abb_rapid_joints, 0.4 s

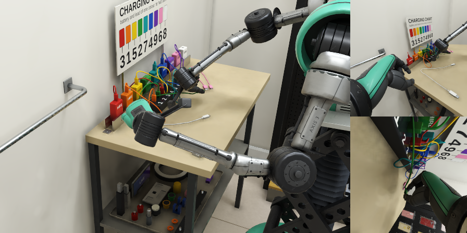R joints 72 7 -104 61 37 -115 72, 483 -171 48, -43 -69 -58, 84 -53 1, 1, tips 14 35 124, 16 58 126, 7 45 62, -10 42 56, -22 42 51. L joints 7 29 22 96 90 -82 -36, 456 304 162, 7 -62 -78, -79 45 -42, 8, tips 15 -31 125, 15 -64 125, 6 -44 74, -10 -40 66, -21 -39 60. Torso joints 309. Base. Camera 23 1179 744, 33 -80 -50, -92 -40 4
T_ROB_R: MoveAbsJ [71.6,6.9,-103.9,60.6,37.4,-114.6,71.9], vmax, fine, tool0;
T_ROB_R: g_MoveTo 1.2;
T_ROB_R: Set_thumb [14.5,35.5,124.2];
T_ROB_R: Set_index [15.7,58.1,126.2];
T_ROB_R: Set_middle [6.6,45.2,62.4];
T_ROB_R: Set_ring [-9.8,42.3,55.9];
T_ROB_R: Set_little [-21.7,41.6,51.0];
T_ROB_L: MoveAbsJ [6.7,29.1,22.5,96.0,90.4,-81.8,-36.1], vmax, fine, tool0;
T_ROB_L: g_MoveTo 7.8;
T_ROB_L: Set_thumb [14.7,-30.8,124.8];
T_ROB_L: Set_index [15.2,-63.6,125.3];
T_ROB_L: Set_middle [6.4,-43.6,74.3];
T_ROB_L: Set_ring [-9.7,-39.9,66.2];
T_ROB_L: Set_little [-21.1,-39.1,59.8];
Set_torso [308.8];
Set_base [0.0,0.0,0.0];

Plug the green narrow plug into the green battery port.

T_ROB_R: MoveAbsJ [80.0,17.9,-105.0,83.3,44.1,-113.4,82.2], vmax, fine, tool0;
T_ROB_R: g_MoveTo 0.0;
T_ROB_R: Set_thumb [17.5,52.0,118.7];
T_ROB_R: Set_index [18.7,41.1,119.7];
T_ROB_R: Set_middle [6.5,45.2,62.7];
T_ROB_R: Set_ring [-9.9,42.3,55.9];
T_ROB_R: Set_little [-21.5,41.9,51.2];
T_ROB_L: MoveAbsJ [6.6,29.1,22.5,96.0,90.4,-81.8,-36.1], vmax, fine, tool0;
T_ROB_L: Set_thumb [15.1,-31.5,124.8];
T_ROB_L: Set_index [14.9,-62.9,125.6];
T_ROB_L: Set_middle [6.3,-43.7,74.4];
T_ROB_L: Set_ring [-9.8,-40.1,65.5];
T_ROB_L: Set_little [-20.9,-39.2,59.9];
Set_base [0.0,0.1,0.0];
